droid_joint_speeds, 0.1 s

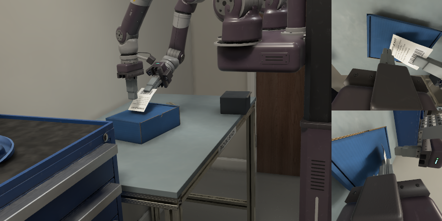R joints 8 66 19 79 -98 -63 -72, 498 -50 932, 12 87 -48, 7 47 88, 0. L joints -18 46 35 60 0 39 11, 511 43 933, -1 0 -100, -13 -99 0, 0. Torso joints 824. Base. Camera -290 1282 1266, 46 -85 -26, -89 -46 -6

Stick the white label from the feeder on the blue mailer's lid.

[0.00, 0.30, 0.06, -0.20, 0.08, 0.02, -0.17, 1.00, -0.09, 0.37, 0.00, -0.21, 0.00, -0.17, 0.09, 0.95, 0.000, 0.000, 0.000, 0.00]
